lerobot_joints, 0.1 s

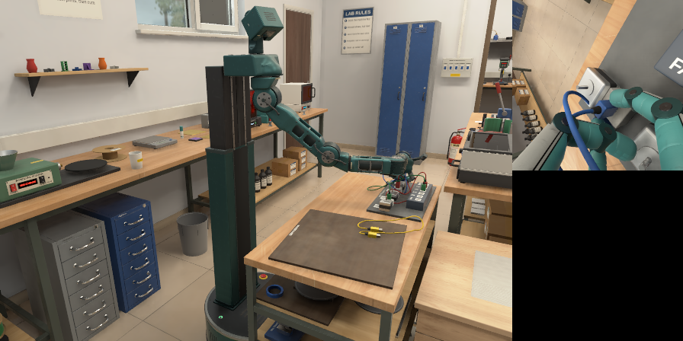R joints -18 43 47 88 -73 93, 569 376 65, -4 74 -67, -3 -67 -74, 34, tips 0 28 112, 21 12 152, -21 12 152. Torso joints 635. Base. Camera 861 -1283 593, -52 80 -30, 84 54 -2
{"j1.pos": -17.7, "j2.pos": 42.9, "j3.pos": 46.9, "j4.pos": 87.8, "j5.pos": -73.0, "j6.pos": 93.0, "grip.pos": 23, "thumb_x.pos": 0.0, "thumb_y.pos": 27.7, "thumb_z.pos": 111.9, "index_x.pos": 20.6, "index_y.pos": 11.9, "index_z.pos": 152.1, "middle_x.pos": -20.5, "middle_y.pos": 11.9, "middle_z.pos": 152.2, "t1.pos": 634.6, "forward.pos": 0.0, "left.pos": 0.0, "turn_left.pos": 0.0}

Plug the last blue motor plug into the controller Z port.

{"j1.pos": -17.2, "j2.pos": 42.3, "j3.pos": 51.3, "j4.pos": 86.7, "j5.pos": -73.7, "j6.pos": 96.8, "grip.pos": 23, "thumb_x.pos": 0.0, "thumb_y.pos": 27.9, "thumb_z.pos": 111.1, "index_x.pos": 20.4, "index_y.pos": 11.9, "index_z.pos": 152.2, "middle_x.pos": -20.3, "middle_y.pos": 11.5, "middle_z.pos": 152.2, "t1.pos": 634.6, "forward.pos": 0.0, "left.pos": 0.0, "turn_left.pos": 0.0}
